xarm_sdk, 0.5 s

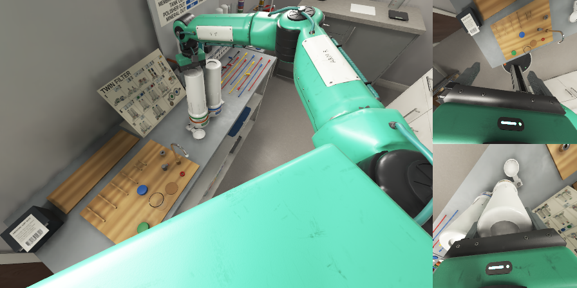R 752 -219 281, -1 -1 -100, -5 100 -1, 87. L 404 299 548, 0 0 -100, 0 -100 0, 110. Base. Head -25 57. Camera 121 -30 749, 49 -24 -84, -43 -90 0
right.set_servo_cartesian([752.4, -218.9, 280.9, -179.3, -0.5, -177.2])
right.set_gripper_position(674)
left.set_servo_cartesian([404.1, 299.2, 548.2, 180.0, 0.1, 0.1])
left.set_gripper_position(850)
base.move(0.0, 0.0, 0.0)
head.move(-25.5, 56.7)

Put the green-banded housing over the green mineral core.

right.set_servo_cartesian([752.4, -218.9, 266.1, -179.3, -0.4, -177.2])
right.set_gripper_position(597)
left.set_servo_cartesian([403.3, 299.3, 548.4, 179.9, 0.1, 0.1])
head.move(-25.4, 56.6)
